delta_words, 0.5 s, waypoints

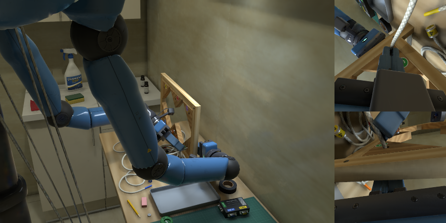R 125 642 1029, -40 18 90, -6 -98 17, 5. L 63 638 1009, 73 46 -50, 7 68 73, 5. Base. Camera 731, 1 43 90, 100 -2 0

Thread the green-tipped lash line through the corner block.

R right 0 close 5 L right 0 open 15 B500500500
